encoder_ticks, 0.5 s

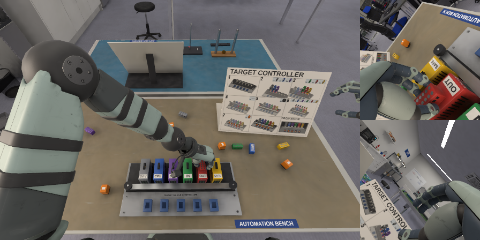R joints 170 29 -67 117 -78 -7 -59, 421 -422 1181, 61 22 -76, 72 26 65, 37, tips 13 14 105, 20 64 106, 5 64 105, -8 34 55. L joints 124 -5 32 115 -12 4 -67, 357 -87 922, 0 -4 -100, -5 100 -4, 18, tips 14 -22 105, 26 -52 105, 4 -53 104, -9 -37 47. Torso joints 768. Base. Head 0 53. Camera 128 -3 1493, 61 0 -80, 0 -100 0
3984,2383,1287,3384,1166,1964,1375,37,13,14,105,20,64,106,5,64,105,-8,34,55,3460,1991,2416,3354,1908,2092,1290,18,14,-22,105,26,-52,105,4,-53,104,-9,-37,47,768,0,0,2048,2047,2646

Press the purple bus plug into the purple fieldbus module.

3984,2382,1288,3385,1166,1966,1374,37,13,15,104,20,64,106,5,64,105,-8,34,55,3539,2063,2394,3399,1897,2034,1275,34,13,-15,104,21,-62,105,5,-64,105,-9,-35,52,768,0,0,2048,2046,2646
